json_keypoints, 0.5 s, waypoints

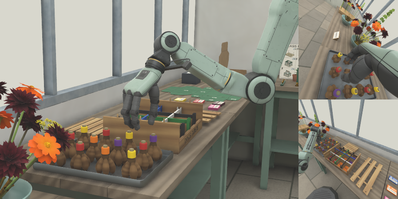R 593 75 151, 0 0 -100, 81 59 0, 51, tips 20 21 149, 31 91 150, 9 91 150, -13 49 79. Base. Camera 776 1284 467, -16 -97 -20, -99 16 1
{"arm": {"points": [593.2, 75.6, 271.3, 564.3, 54.3, 151.4, 621.6, 96.0, 151.2], "thumb": [19.7, 20.9, 148.7], "index": [31.1, 90.9, 150.0], "middle": [8.6, 90.9, 150.0], "ring": [-13.4, 48.7, 79.3]}, "base": [0.0, 0.0, 0.000]}

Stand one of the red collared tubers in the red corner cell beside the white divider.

{"arm": {"points": [592.7, 79.7, 254.0, 567.4, 61.1, 134.2, 617.3, 97.4, 133.9], "thumb": [19.7, 26.9, 148.7], "index": [31.1, 85.9, 150.0], "middle": [8.6, 85.9, 150.0], "ring": [-13.4, 48.7, 79.0]}, "base": [-0.1, 0.0, 0.000]}
